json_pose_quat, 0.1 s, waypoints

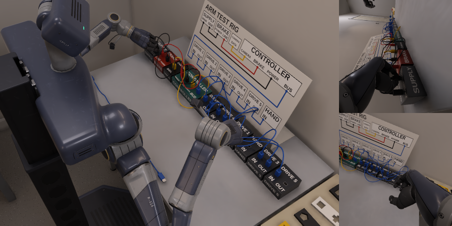R 383 -275 233, 0 34 -94, 100 1 0, 15, tips 15 26 124, 15 68 126, 6 43 74, -10 40 66, -21 39 59. L 550 417 61, 75 -14 -65, 0 98 -21, 0, tips 10 -40 122, 15 -60 126, 7 -45 63, -10 -43 56, -22 -42 51. Base. Camera -115 -774 1117, 35 57 -74, 85 -53 0
{"right": {"position": [0.383, -0.275, 0.233], "rotation": [0.123, -0.694, -0.699, -0.122], "gripper": 0.015, "thumb": [0.015, 0.026, 0.124], "index": [0.015, 0.068, 0.126], "middle": [0.006, 0.043, 0.074], "ring": [-0.010, 0.040, 0.066], "little": [-0.021, 0.039, 0.059]}, "left": {"position": [0.550, 0.417, 0.061], "rotation": [0.408, -0.044, 0.907, -0.095], "gripper": 0.000, "thumb": [0.010, -0.040, 0.122], "index": [0.015, -0.060, 0.126], "middle": [0.007, -0.045, 0.063], "ring": [-0.010, -0.043, 0.056], "little": [-0.022, -0.042, 0.051]}, "base": [0.000, 0.000, 0.000]}

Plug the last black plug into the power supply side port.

{"right": {"position": [0.385, -0.274, 0.233], "rotation": [0.118, -0.692, -0.702, -0.120], "index": [0.015, 0.068, 0.125], "ring": [-0.010, 0.040, 0.065]}, "left": {"position": [0.551, 0.414, 0.062], "rotation": [0.406, -0.026, 0.912, -0.052], "thumb": [0.009, -0.040, 0.122], "index": [0.015, -0.061, 0.126]}}
